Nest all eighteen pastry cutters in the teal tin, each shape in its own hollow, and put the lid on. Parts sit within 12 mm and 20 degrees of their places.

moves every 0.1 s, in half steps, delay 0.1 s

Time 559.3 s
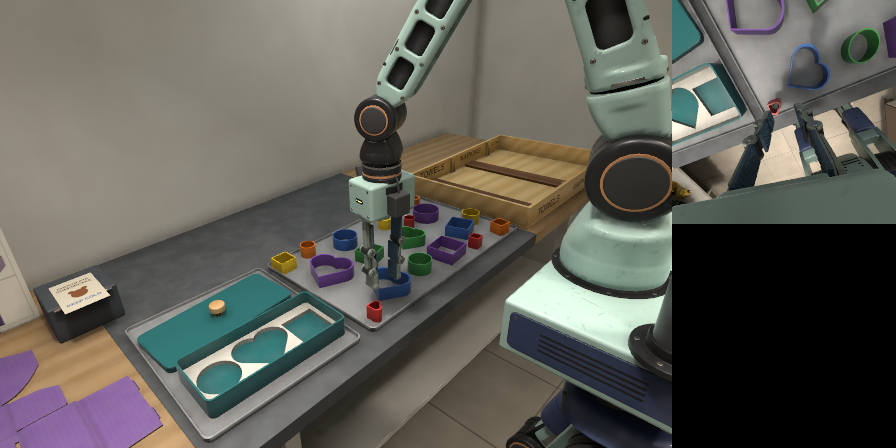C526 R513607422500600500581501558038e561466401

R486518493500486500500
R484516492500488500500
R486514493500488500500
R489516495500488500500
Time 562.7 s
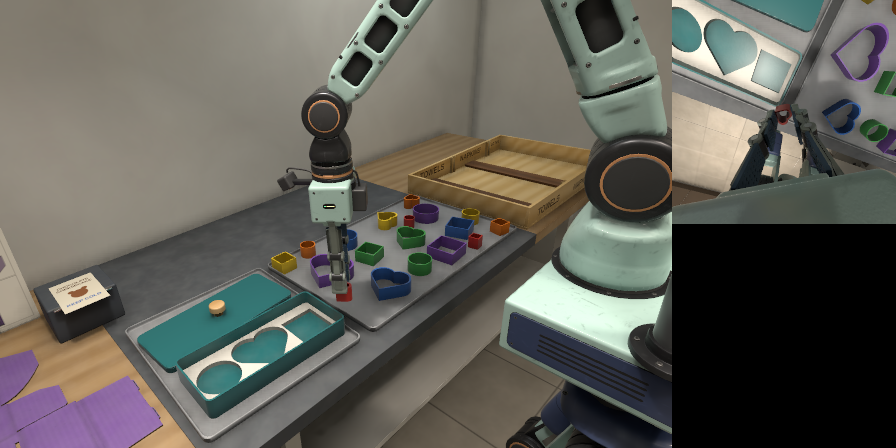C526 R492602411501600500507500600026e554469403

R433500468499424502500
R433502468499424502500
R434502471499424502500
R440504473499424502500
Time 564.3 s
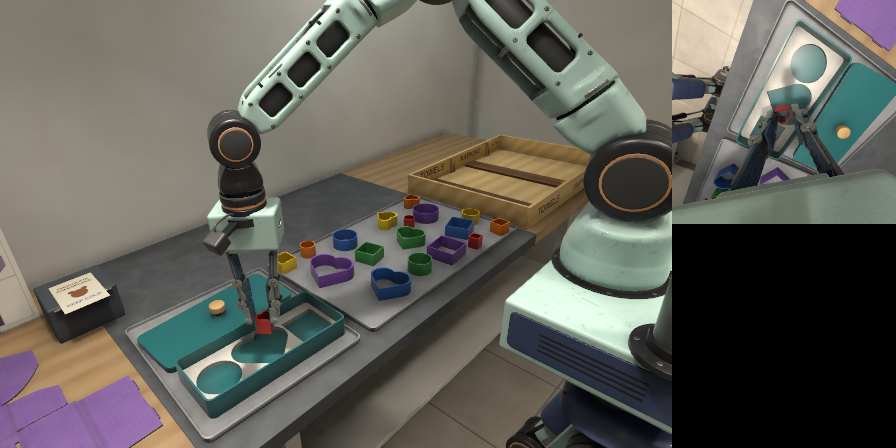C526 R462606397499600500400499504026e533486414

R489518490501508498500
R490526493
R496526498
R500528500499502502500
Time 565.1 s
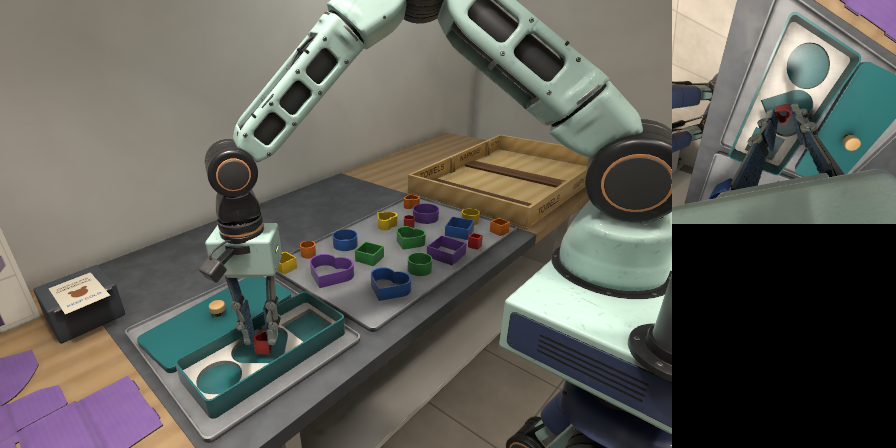C526 R460617395500600500400500509026e527492414

R502518501
hold
hold
R498502499
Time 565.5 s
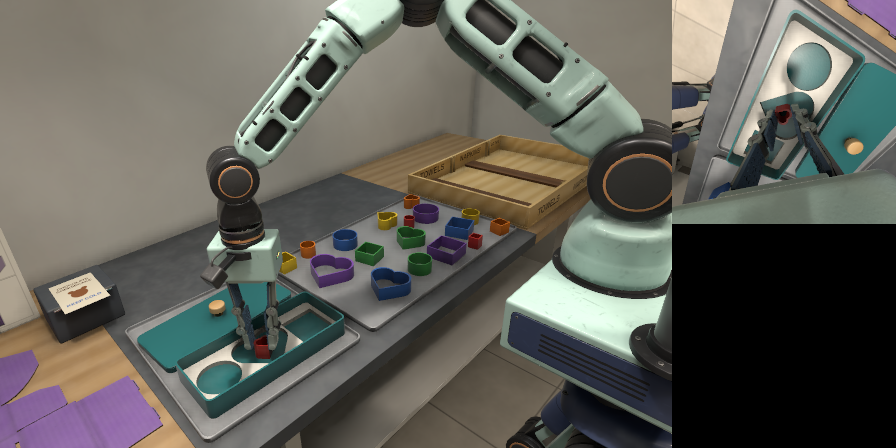C526 R460618395500600500400500509026e526493414

hold
hold
hold
R500500500
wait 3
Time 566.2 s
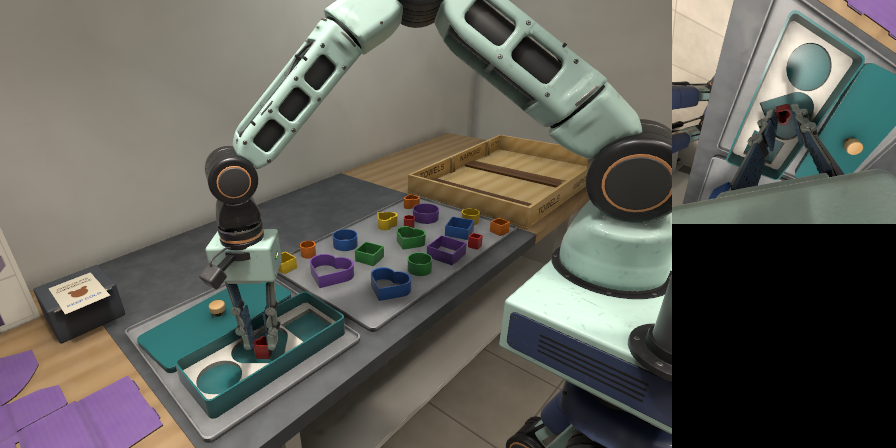C526 R460618395500600500400500509026e526493414

hold
R500500500500500500512
hold
hold
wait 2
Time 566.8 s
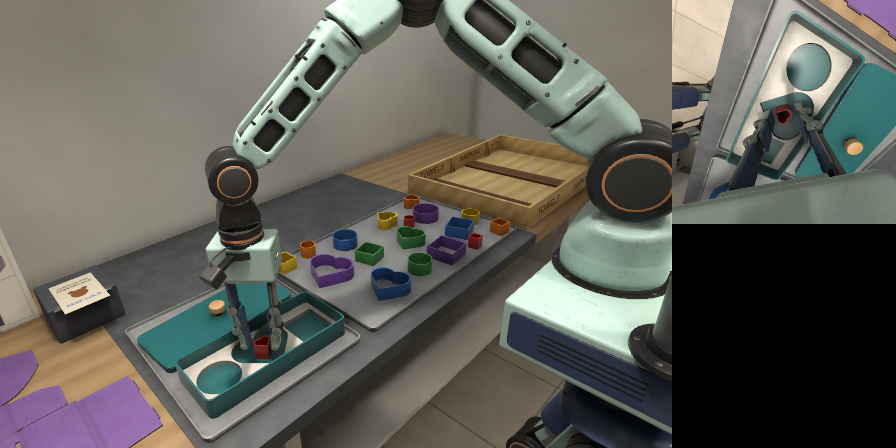C526 R460618395500600500400500509038e526493414

hold
R502496501
R504486502
R505464504500502500500
R506438505500506500500
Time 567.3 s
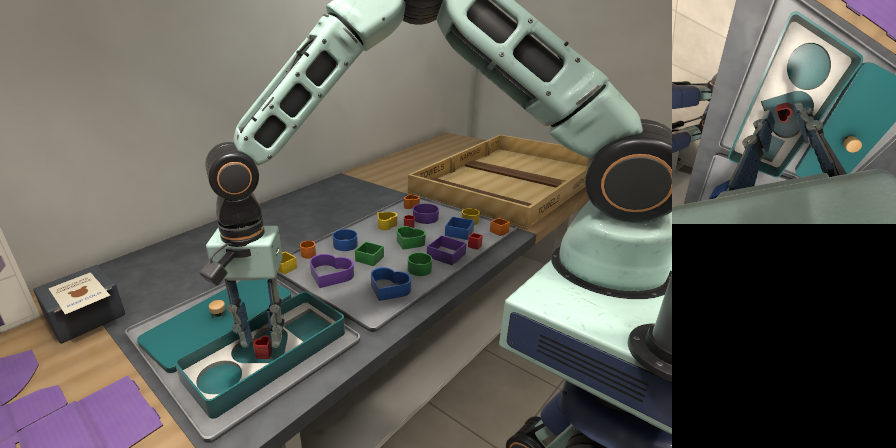C526 R460614396500600500400500509038e528491414

R528436520500518500496
R566456547501532498500
R592480571501544498500
R601492577498552499500
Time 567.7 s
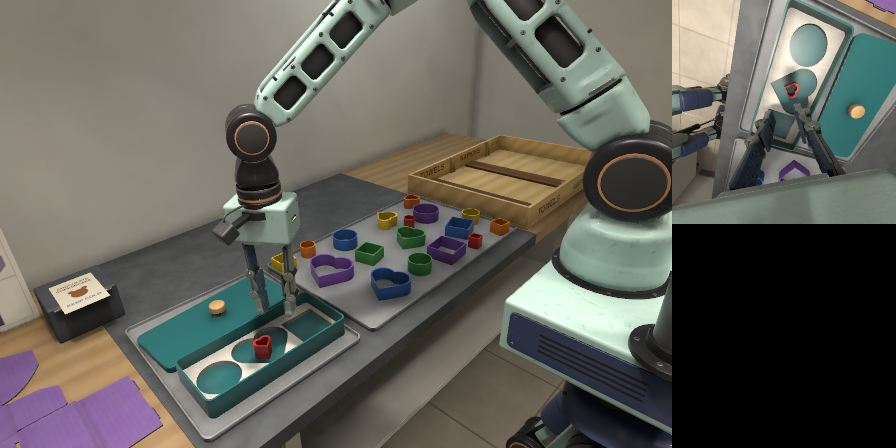C526 R470604403500600500403500526034e537483414

R603498576498556499500
R602502573501554498500
R602504573501554498500
R601504575501556498500
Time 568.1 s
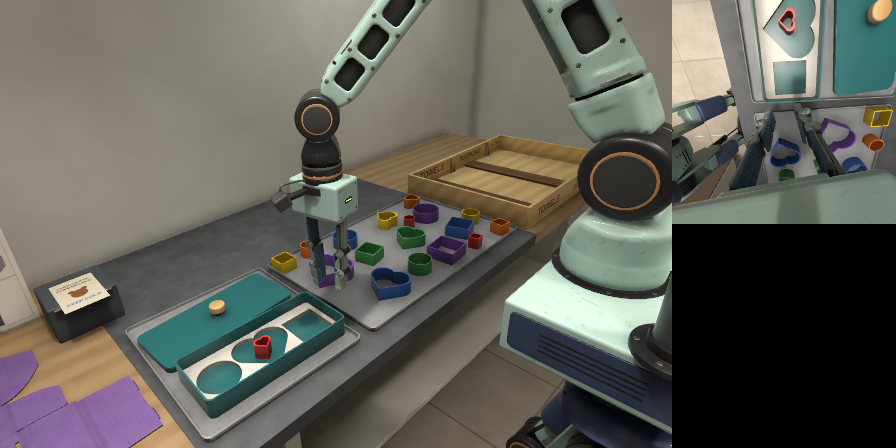C526 R495604421499600500425500567034e556471414

R601504575501556498500
R600506573499554497500
R601506575499554497500
R600504574501554498500
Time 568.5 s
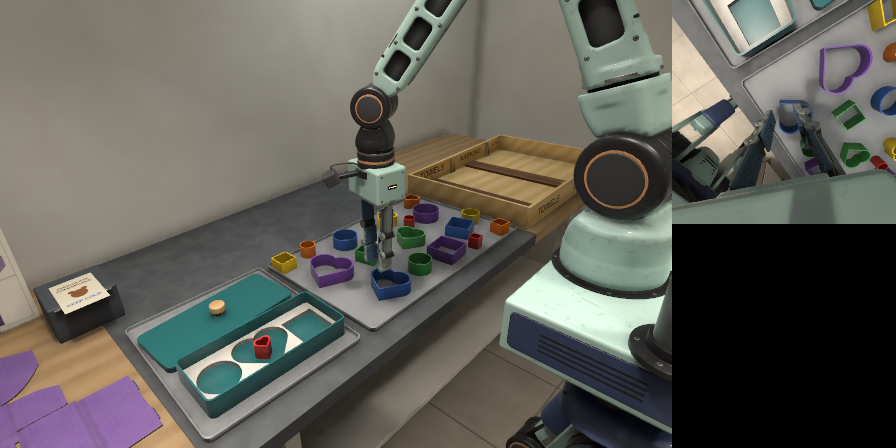C526 R517606438500600499459501591034e567468414

R600504574501556498500
R599504572501554498500
R600506574501554498500
R602504573501554498500
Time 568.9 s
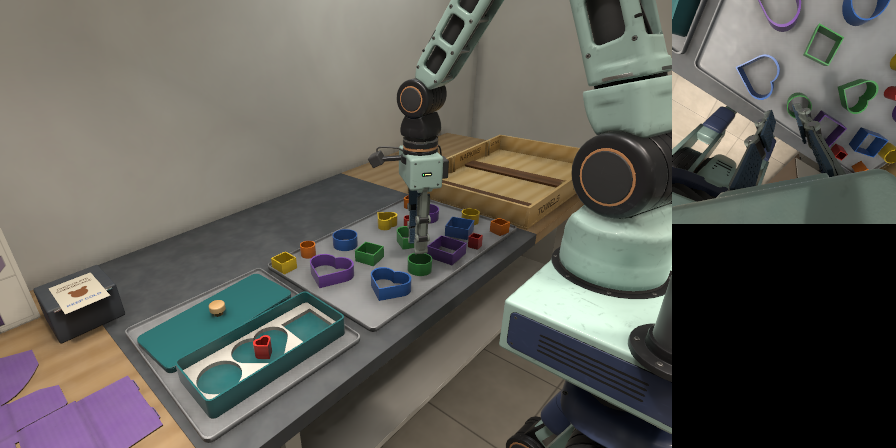C526 R536606453499600499495501600034e573466415

R600504574501554498500
R598502574501556498500
R589502565501552498500
R575500556501548498500
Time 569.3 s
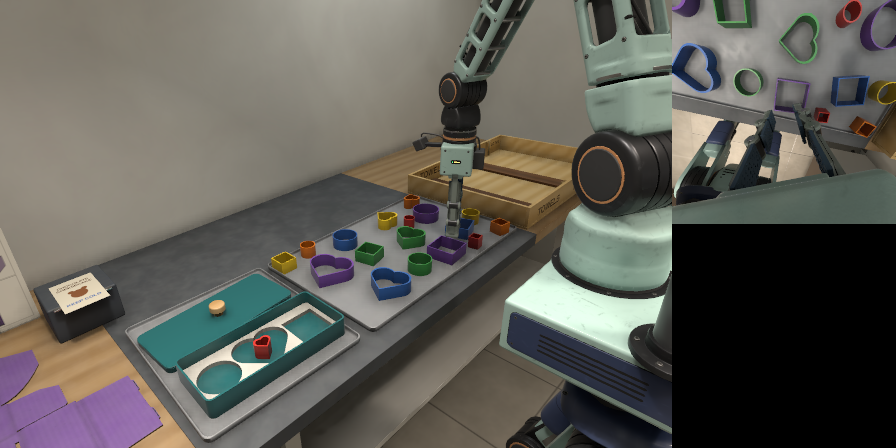C526 R558607469499600499536501593034e580467420

R555502542502538496500
R535502528502526496500
R520502514501514498500
hold
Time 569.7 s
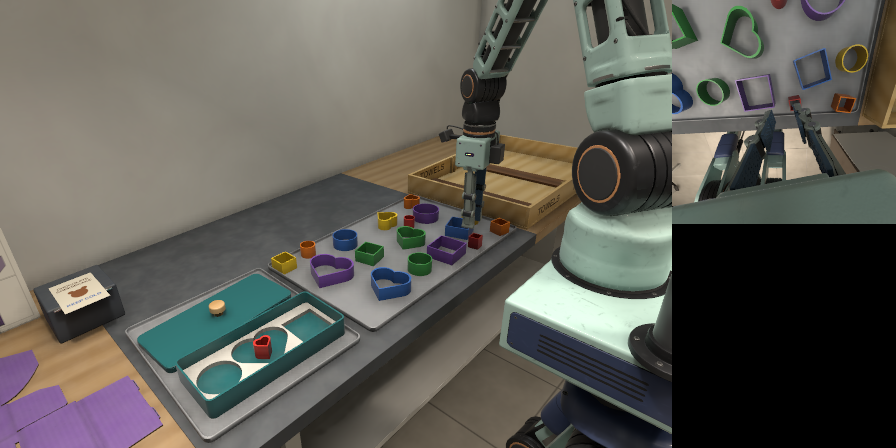C526 R569608477500600499558500581034e582469424

hold
hold
hold
R505508507502504501503
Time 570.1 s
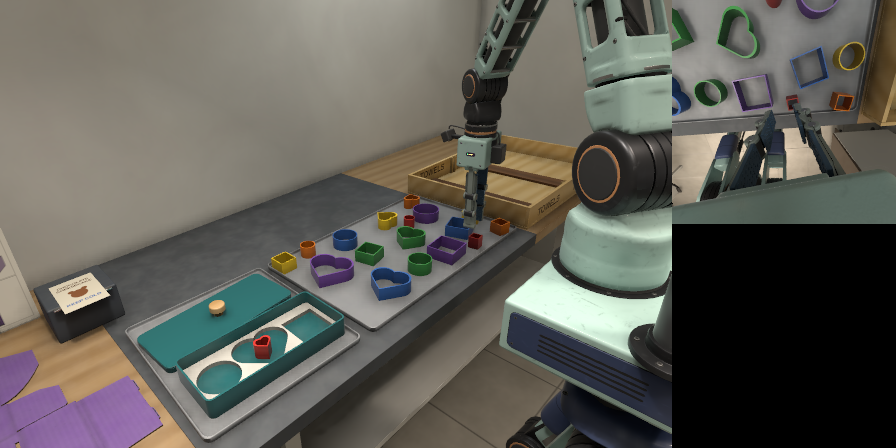C526 R569608477500600499559500581034e582469424

R511518514502508501503
R514522518500510500500
R512520517500508500500
R506522510
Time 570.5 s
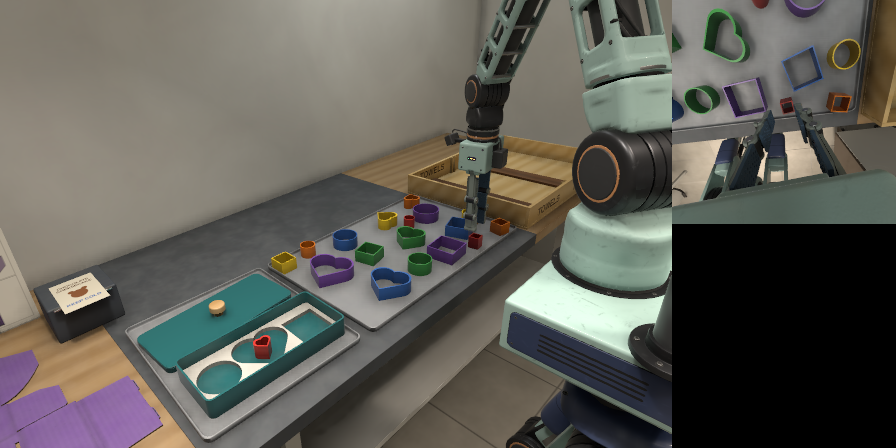C526 R571611480500600500563500577037e582471428

R503526504
R500530500
R500532500
R500526500
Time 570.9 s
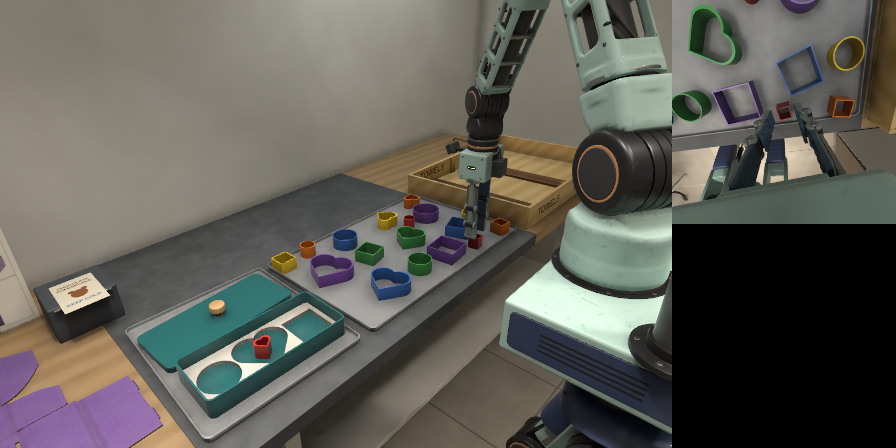C526 R572617481500600500564500577037e582474433

R500518500500500500479
R501510498
R500506500
hold
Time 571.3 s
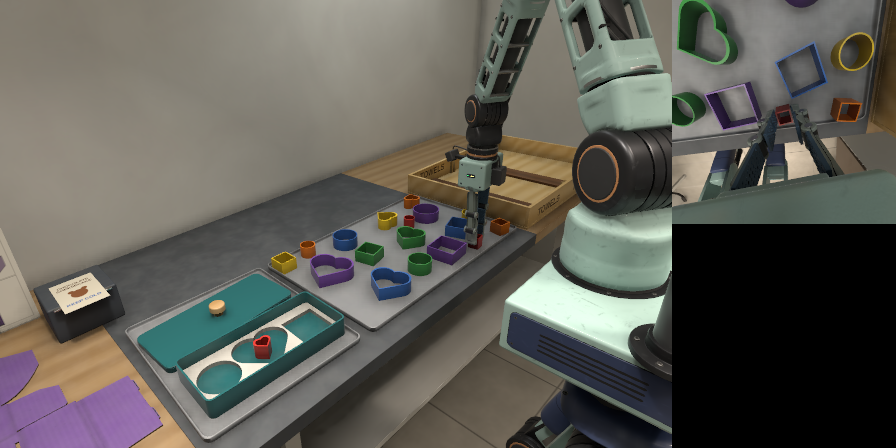C526 R572621481500600500564500577023e581476436

R500502500
hold
hold
R500502500500500500490
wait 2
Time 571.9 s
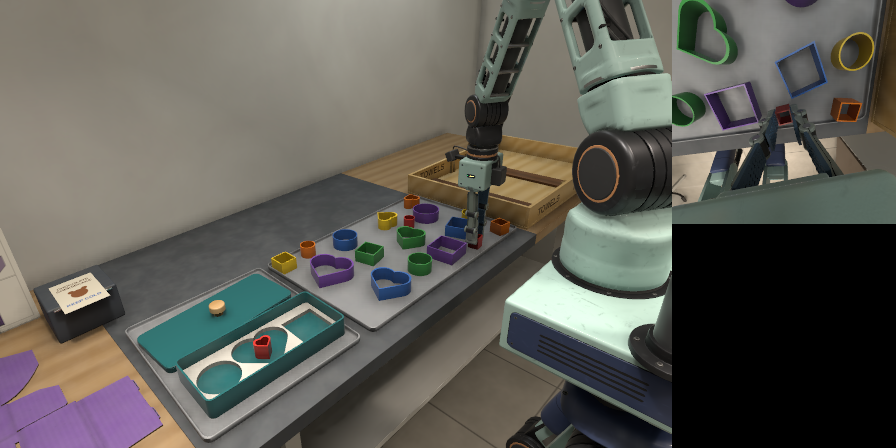C526 R572621481500600500564500577023e581476436

R500486500
R500468500
R499442497
R490426493
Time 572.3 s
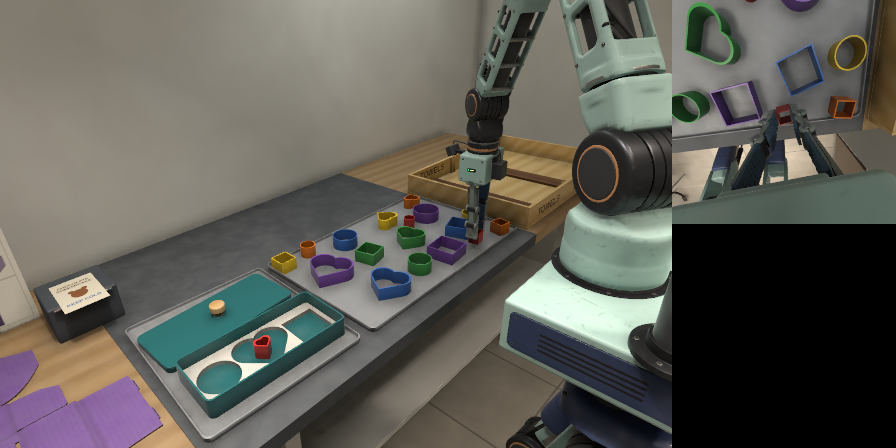C526 R572616481500600500564500577023e582474434

R458432471500502500500
R424450446498504499500
R404472432498504499500
R400488427498504499500
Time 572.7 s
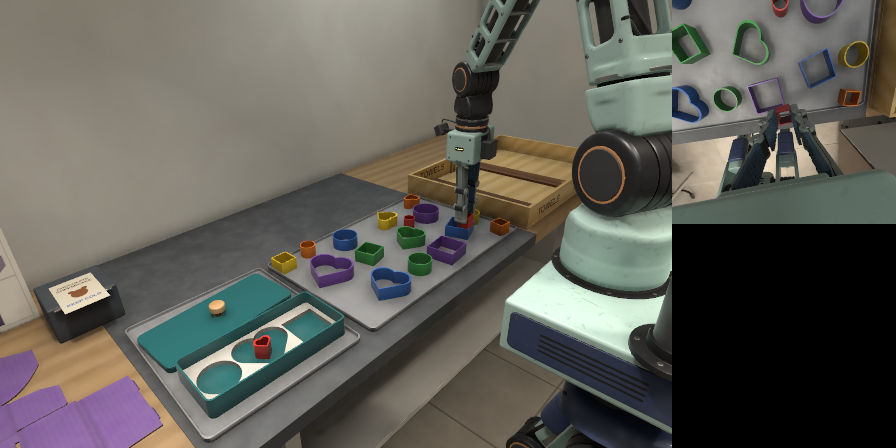C526 R561603473500600500566500576023e581467420

R400496426
R400498427499504502500
R398500427499504502500
R398502427499504502500
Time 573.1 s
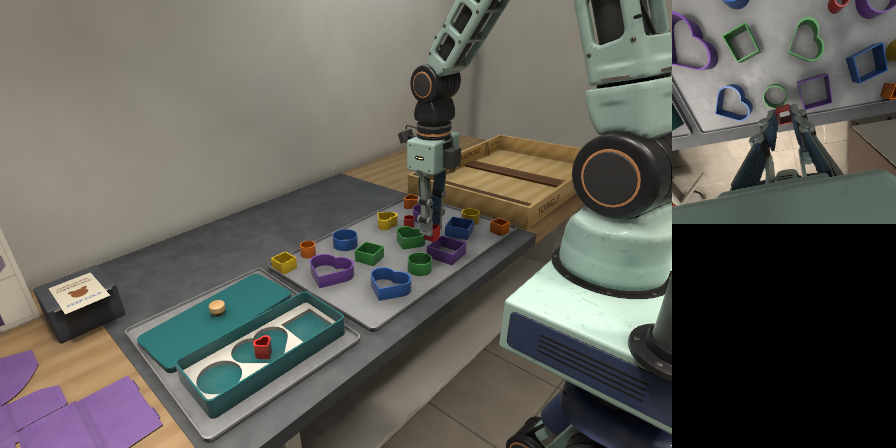C526 R536602454501600500568499573023e572465411

R400502427
R398500427499504502500
R400500427
R397500428499504502500
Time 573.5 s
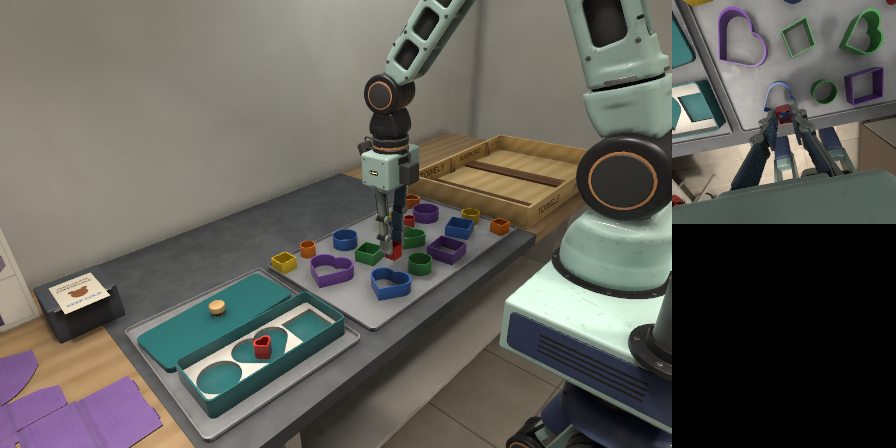C526 R517602440501600500570499572023e566466408

R395502427500504500500
R398502427500504500500
R400504427499504502500
R406510433
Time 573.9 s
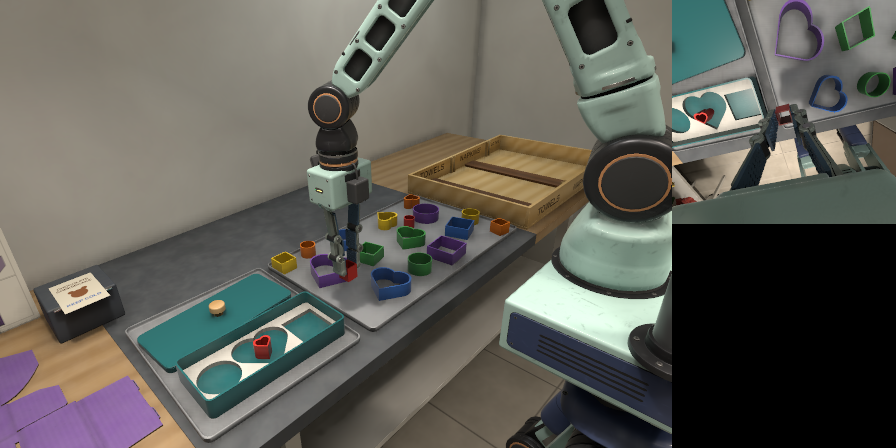C526 R492602422501600500572499569023e551471405

R419518441499502502500
R438524455499504502500
R462524473
R481522489
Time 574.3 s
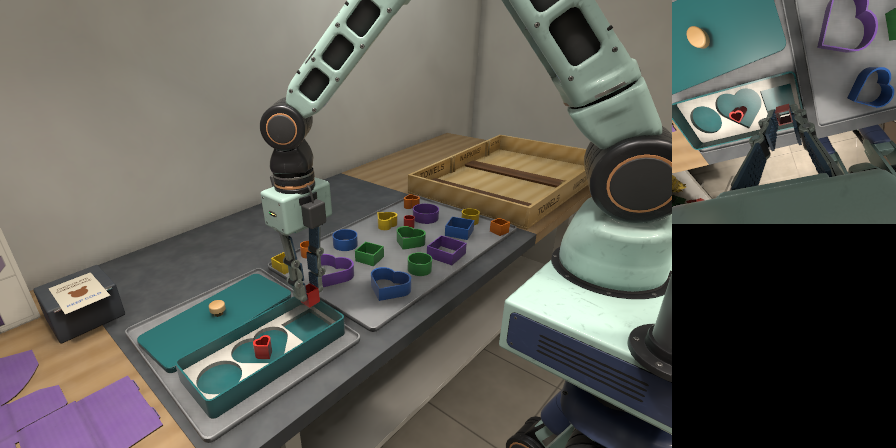C526 R478606412501600500574499568023e542476403

R495514497
hold
hold
hold
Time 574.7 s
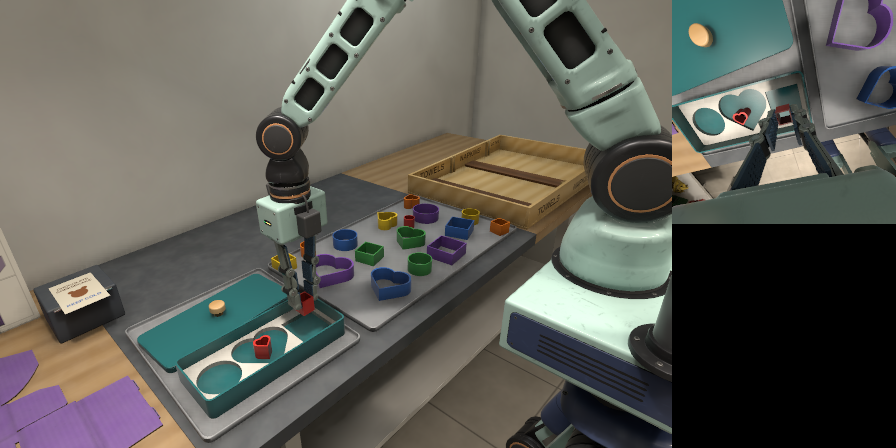C526 R477609411500600500574500568023e539477403

R500502504502502501500
R501502507
R502504505500502500500
R501508503
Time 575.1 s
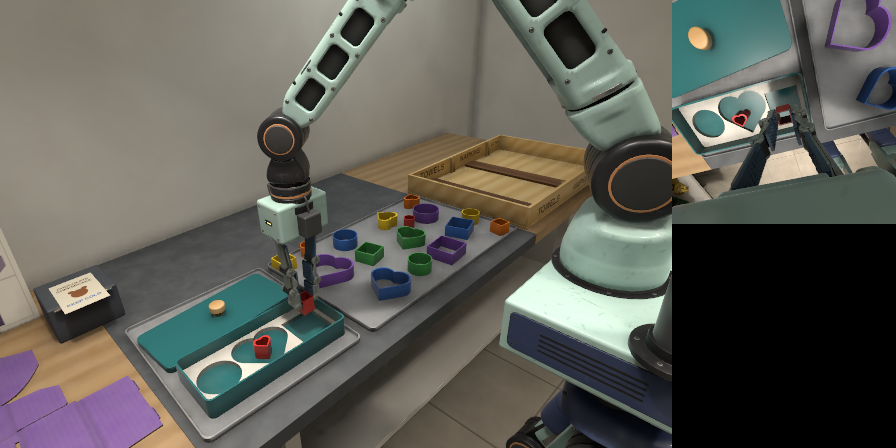C526 R477609412500600500574500567023e539477403

R500510500
R500510500
R500514500
R500520500
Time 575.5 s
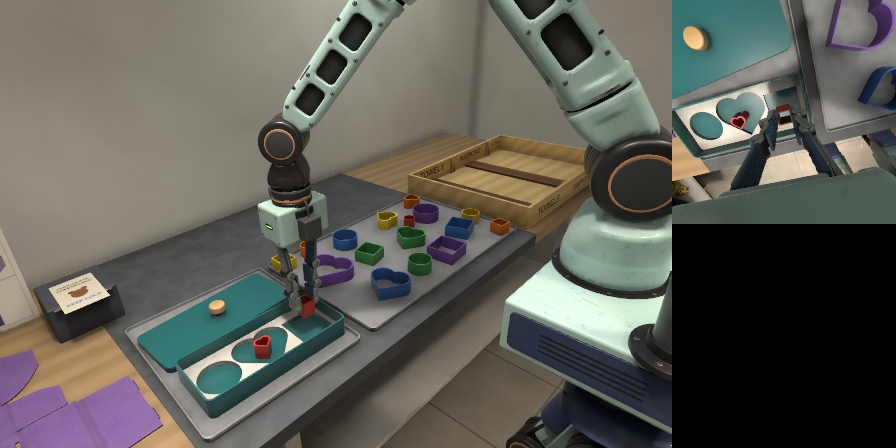C526 R477612412500600500575500567023e538479404

R500524500
R502526501
R502522501
R500516500
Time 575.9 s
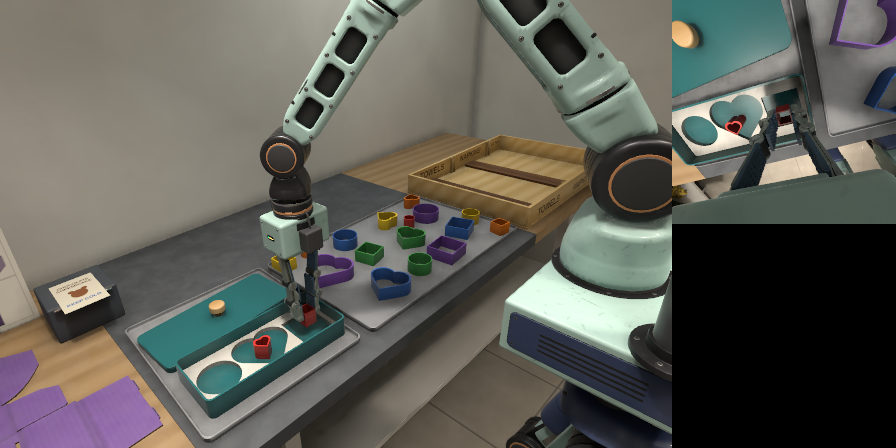C526 R477617412500600500575500567023e536481404

hold
hold
R500500500
hold
R500500500500500500512
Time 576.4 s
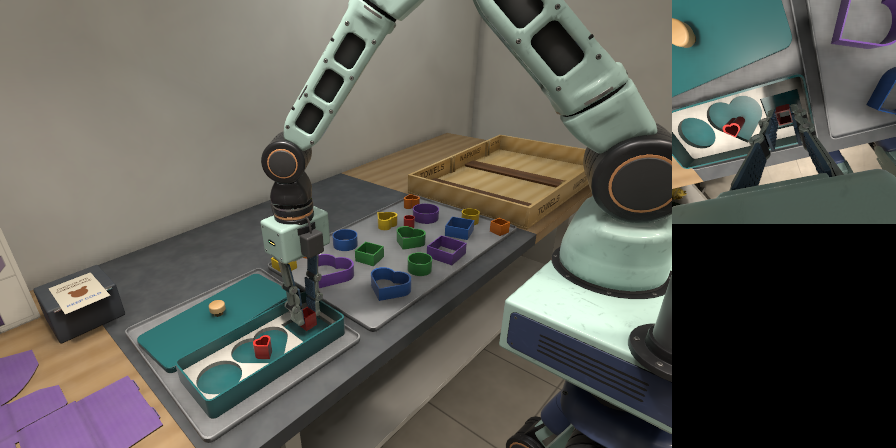C526 R477618412500600500575500567023e534482404

hold
hold
hold
R500498500
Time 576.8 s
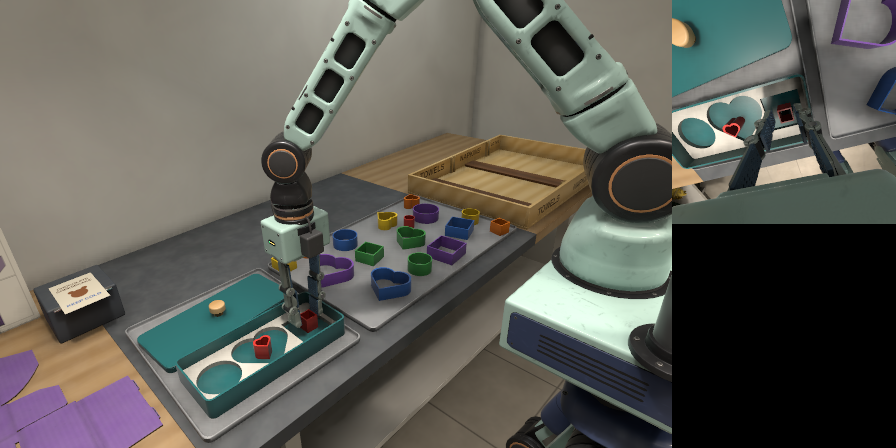C526 R477618412500600500575500567035e534482404

R500482500
R506466505500500500509
R533462525500502500500
R564466546500504500500
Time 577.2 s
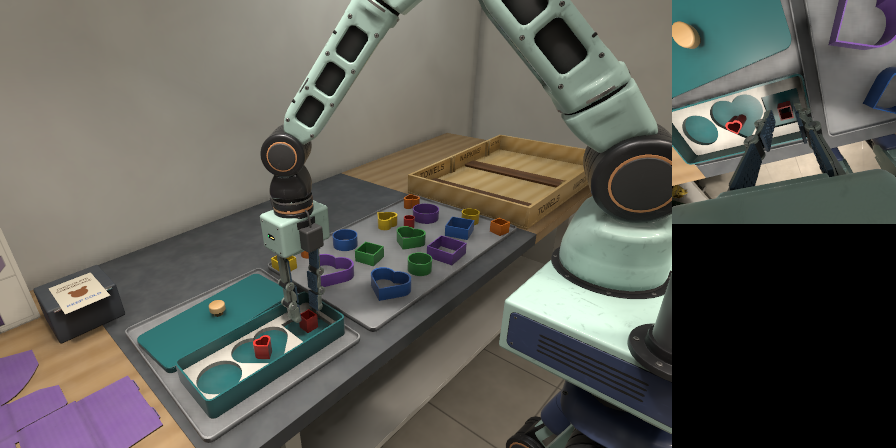C526 R478614412500600500575500567035e537480404

R591476566500504500500
R603488576498504499500
R609496579498504499500
R608498581501504498500
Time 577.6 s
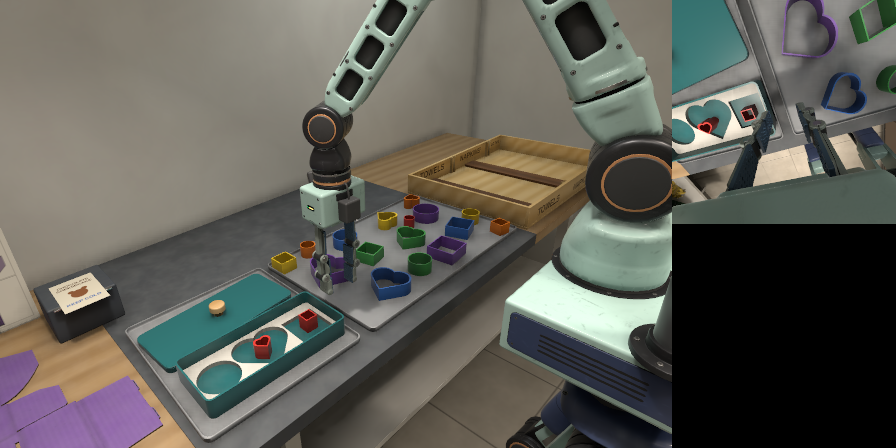C526 R496609426499600500576501564044e550472408

R609500579501504498500
R610500580501504498500
R610500580501504498500
R610500581501504498500
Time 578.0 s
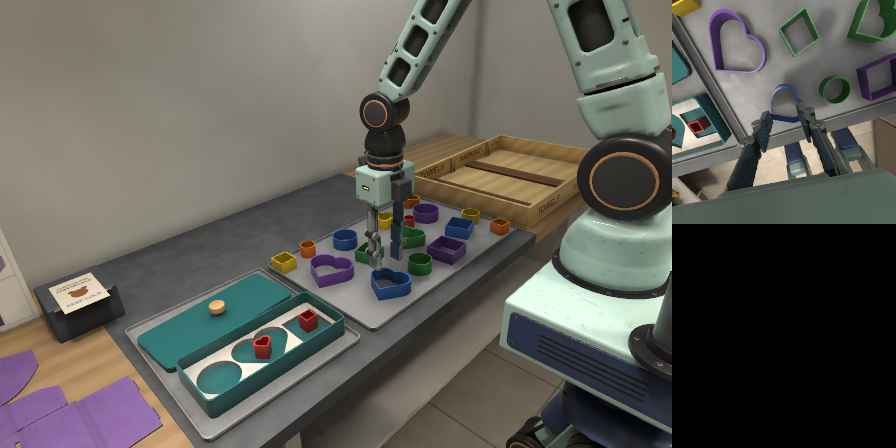C526 R522609446499600500578500562044e565468414

R610500581499504497500
R608500581500504500500
R610500581501504498500e548504534
R610500580501504498500e545508535
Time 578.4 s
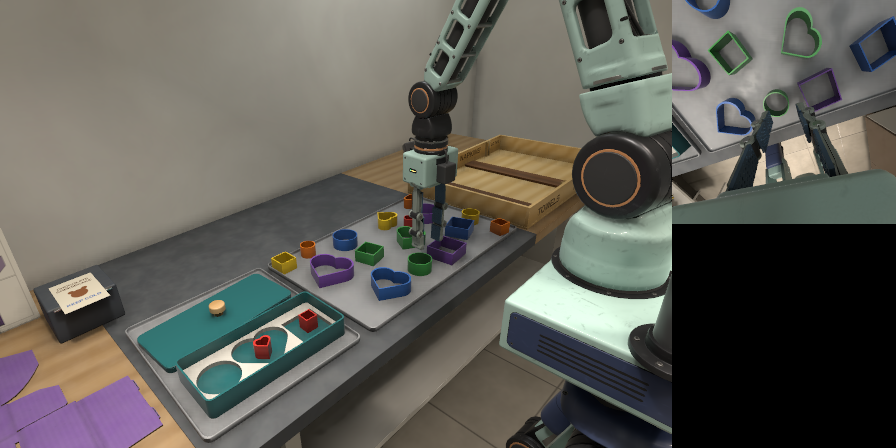C526 R543609462499600500580501560044e572468419

R608500581501504498500
R608500581501504498500
R608500581501504498500
R603502576501506498500
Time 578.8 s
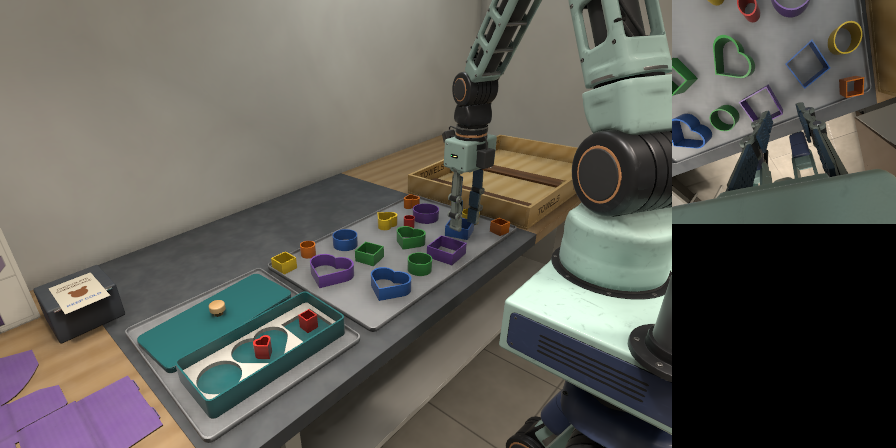C526 R567609479500600499582501558044e582470427

R591506568
R575508556503504499500
R551512538
R530512521
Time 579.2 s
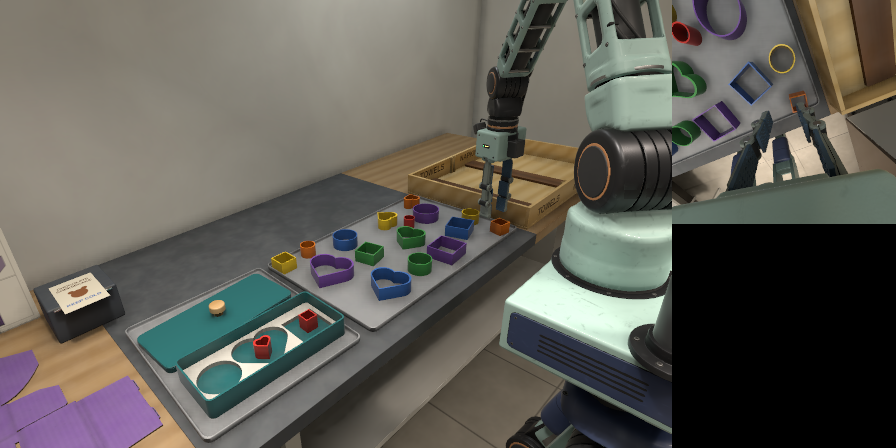C526 R589610495500600500584501554044e591476437

R513508511
hold
hold
hold
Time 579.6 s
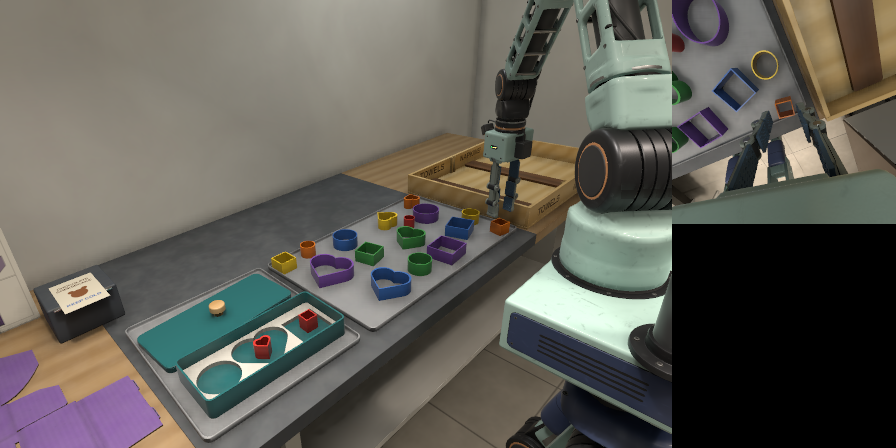C526 R591612497500600500584500554044e592477438

R502508501
R504518502
R504528502
R500532500
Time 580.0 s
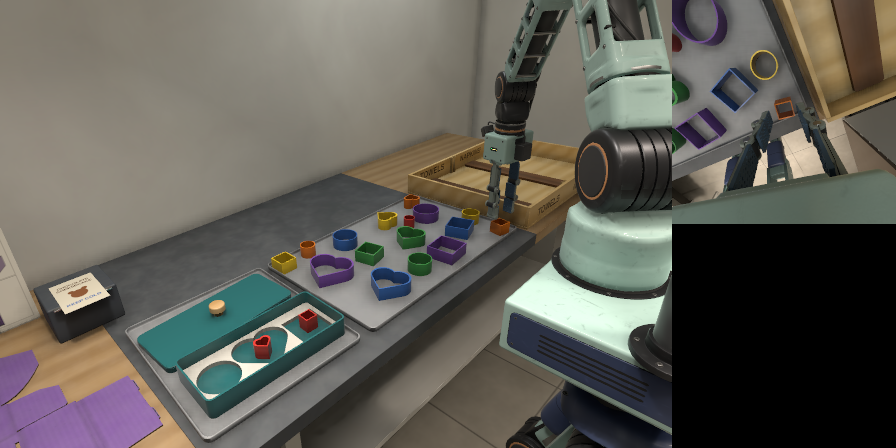C526 R592614498500600500584500554044e592478439

R500532500
R500528500500500500480
R500518500
hold
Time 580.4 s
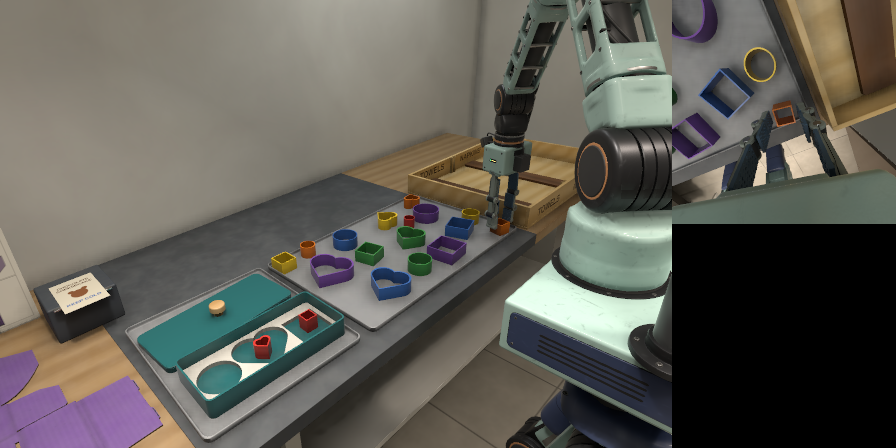C526 R592620498500600500584500554044e592481443

hold
hold
hold
hold
R500484500500500500490
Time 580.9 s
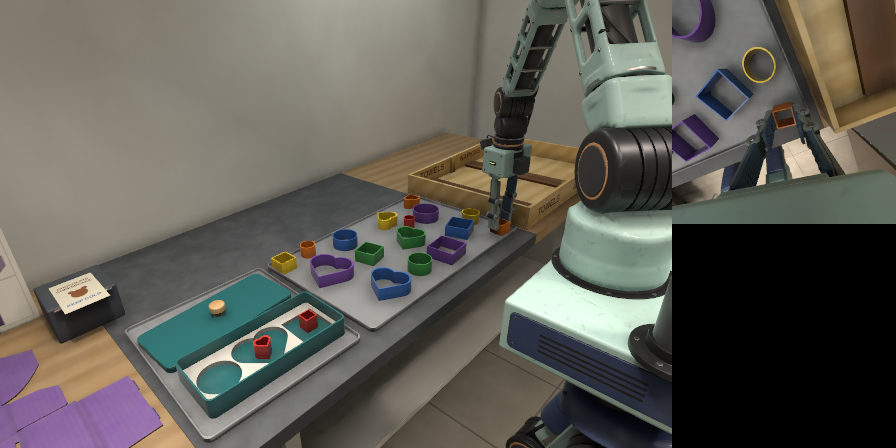C526 R592621498500600500584500554031e592481444

R498462499
R495434496
R485420489
R451432463
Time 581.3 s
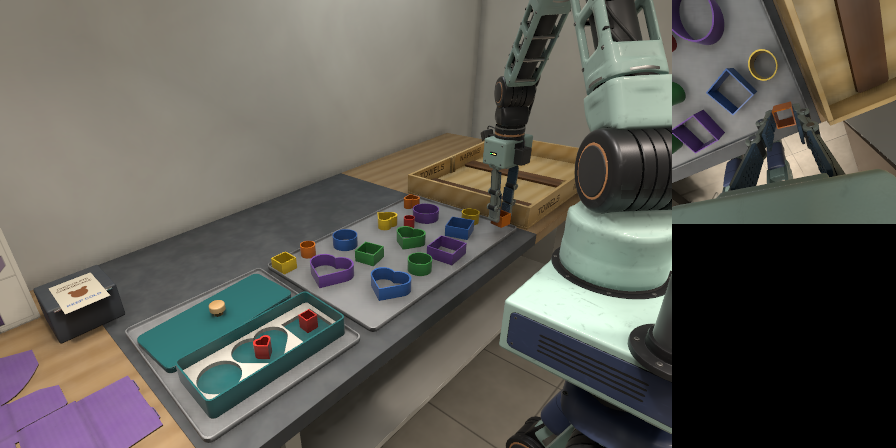C526 R591613497500600501584499554031e592477439

R417458438498498499500
R399478425498496499500
R394490420497496501500
R391498421499496502500
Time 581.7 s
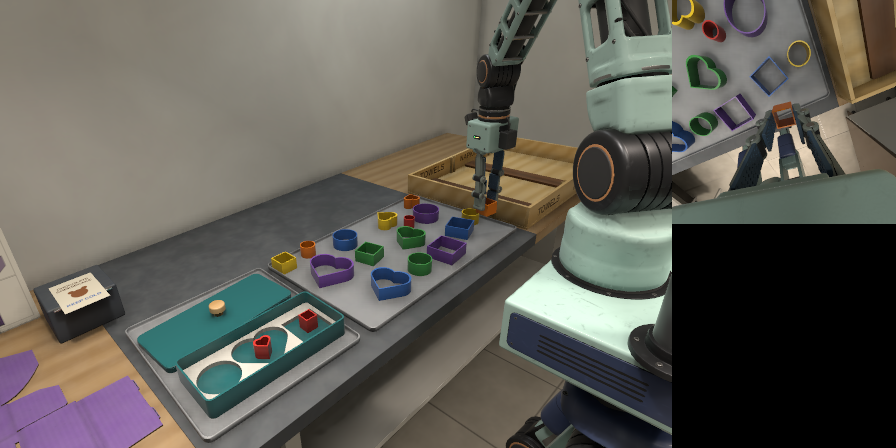C526 R576602486501600501583499556031e585469425

R391500421499496502500
R392502419497496501500
R394500420497496501500
R391500421499496502500
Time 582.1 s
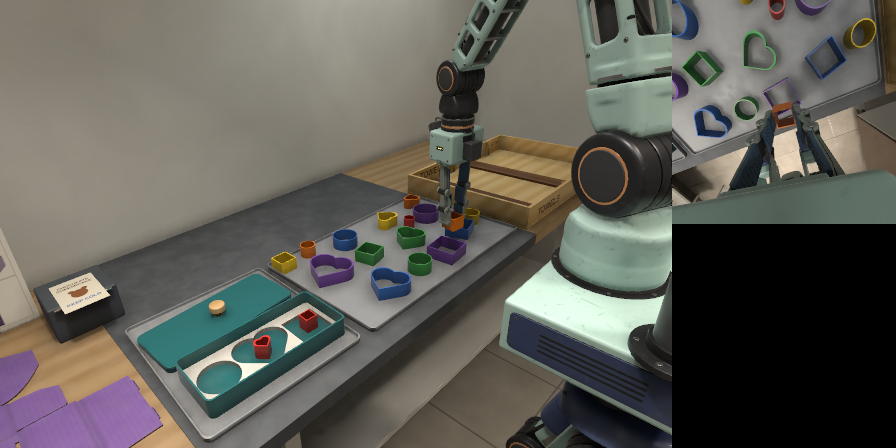C526 R552602468501600501581499558031e578466416

R391500421499496502500
R392502419499496502500
R392502419499496502500
R393500422500496500500
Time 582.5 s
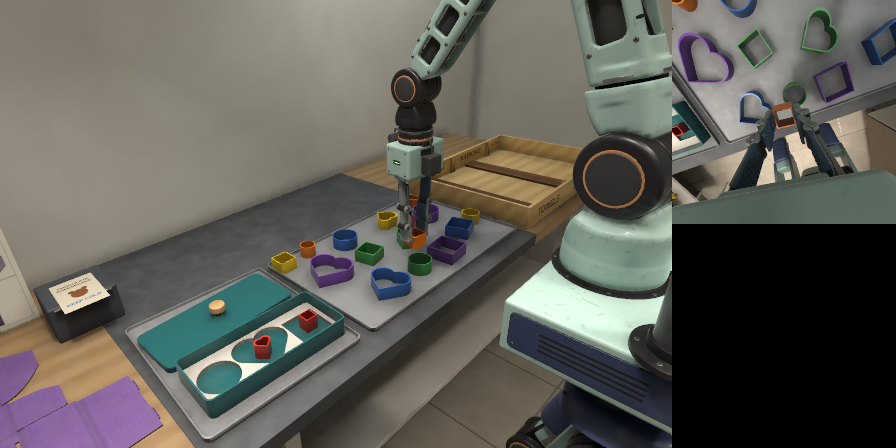C526 R529602450500600501580499560031e571466411

R391500421498494499500
R391500421
R391502421499496502500
R391504421e446522496
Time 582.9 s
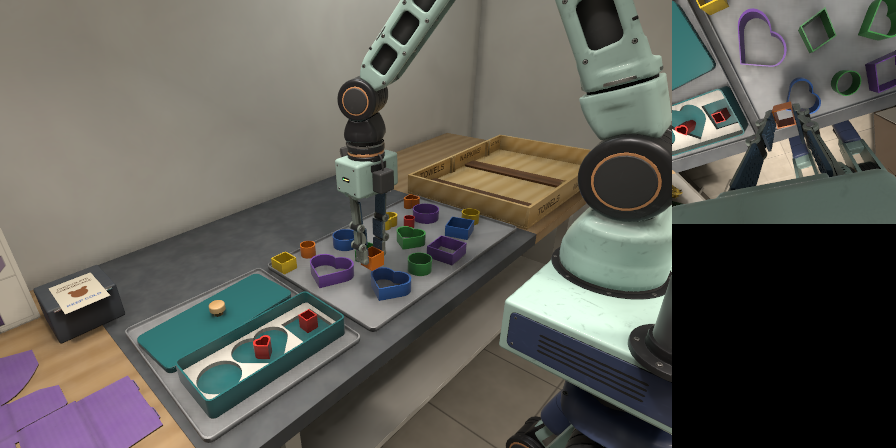C526 R503602431501600500578499563031e557469408

R397508424499496502500e442526496
R413516436499496502500
R431524449499496502500
R457526470
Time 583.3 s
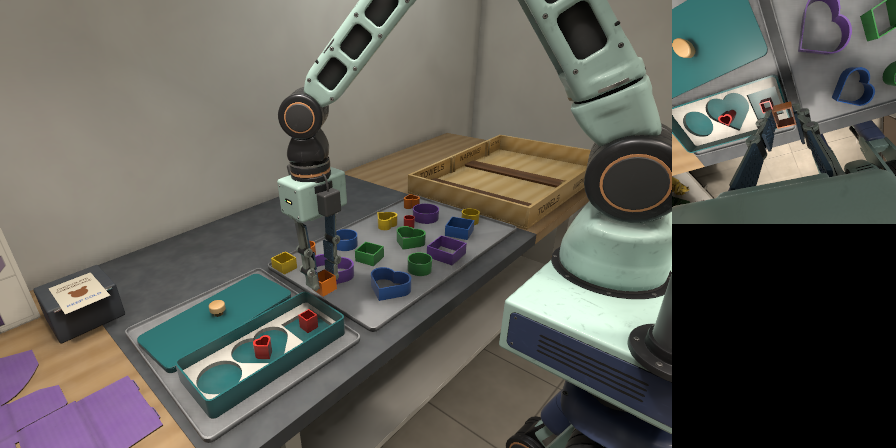C526 R484604416501600500576499565031e546474407

R479524488
R493516497501498503500
R498506499501498503500
hold
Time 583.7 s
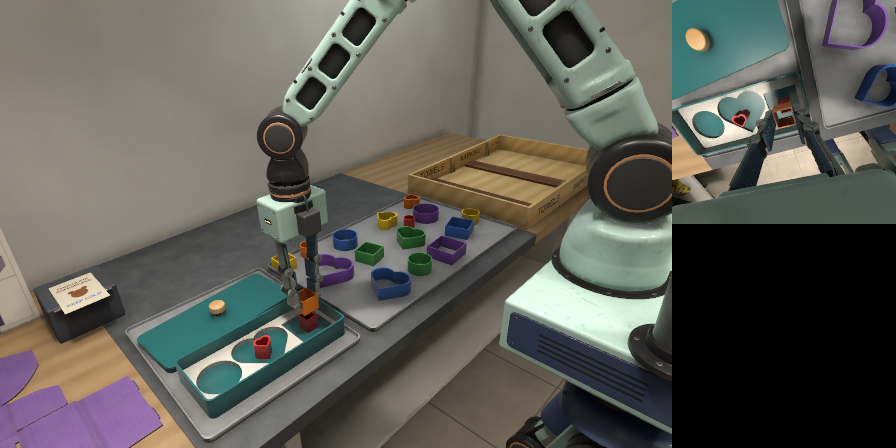C526 R477609412501600500575500566031e540478406

hold
R503500499
R505502498
R505508498
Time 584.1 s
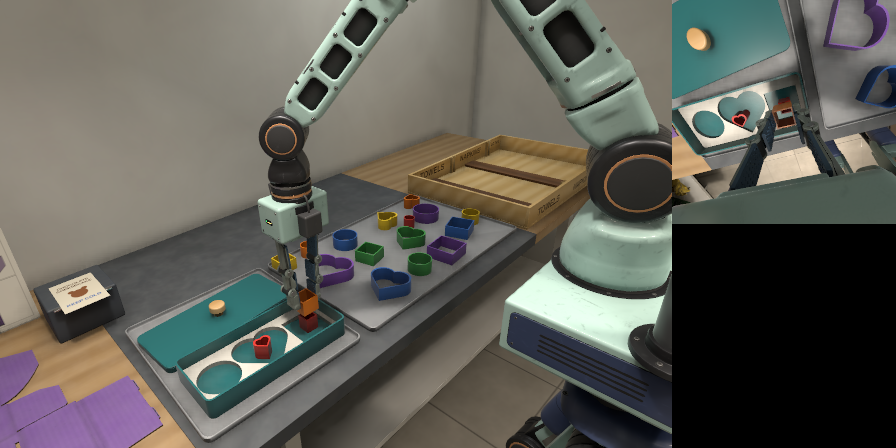C526 R478609412500600500575500566031e540478406

R503514499
R500520500
R499522502
R497524501
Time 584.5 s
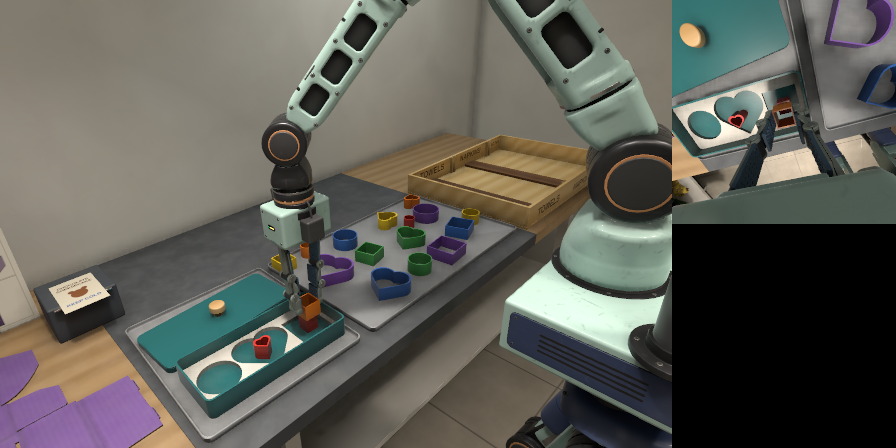C526 R478612411500600500575500566031e539479406

R496526500
R498532499
R500536496497498496500
R503530493
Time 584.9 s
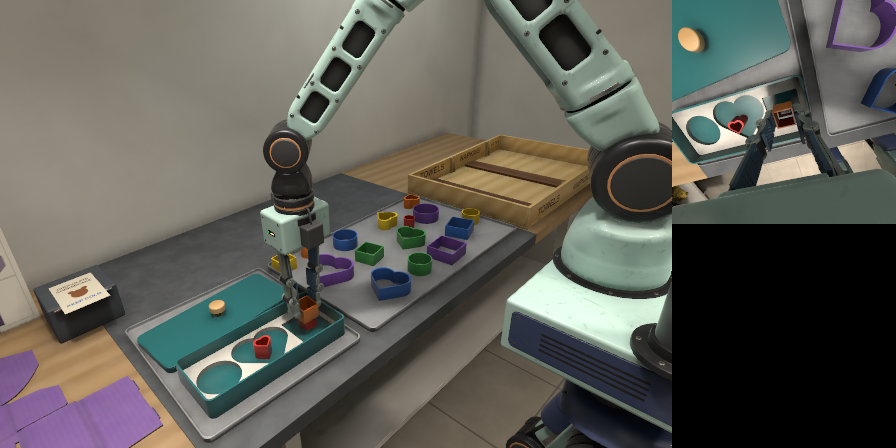C526 R477614413498600502575500566032e537480406

hold
hold
R502512496
R502500496
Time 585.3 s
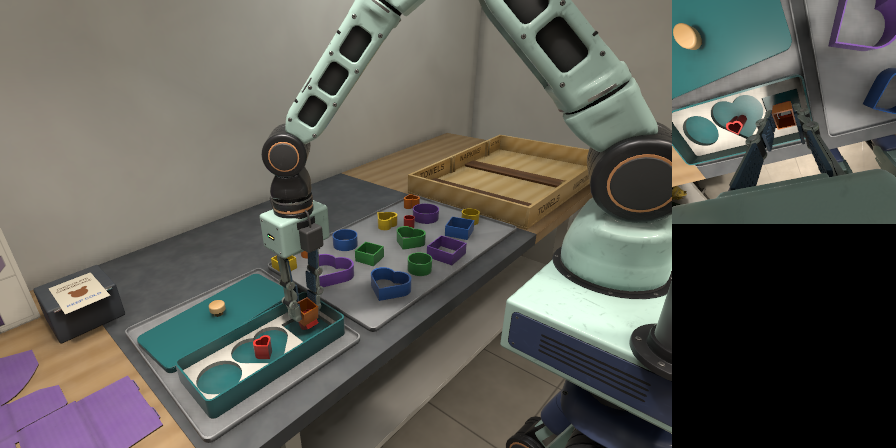C526 R477615412499600501575500567031e537481407

R502478496
R501456498
R499444502
R501448503
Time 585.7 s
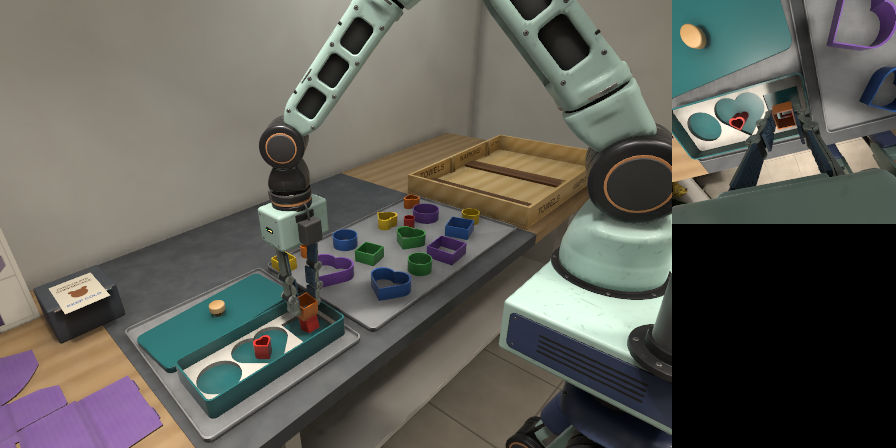C526 R477611412500600500574500567031e539478406

R499462502
R497476501
R500490500
R500496500
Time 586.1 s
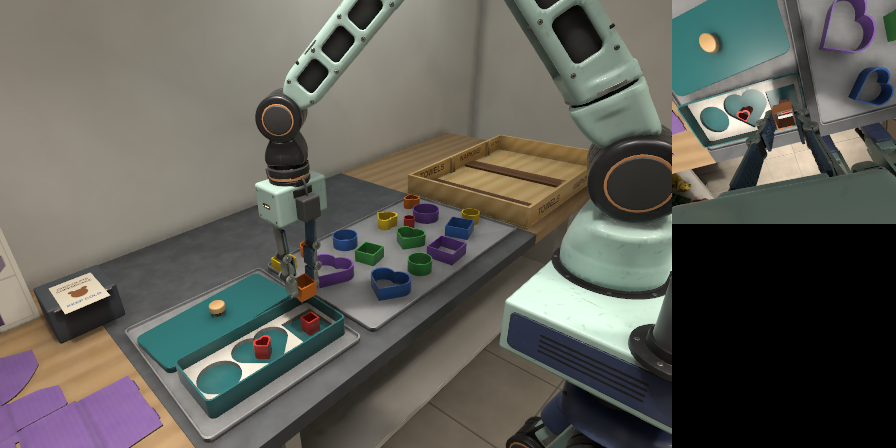C526 R477602412500600500574500567031e544475405

hold
hold
R501486503
R506474512
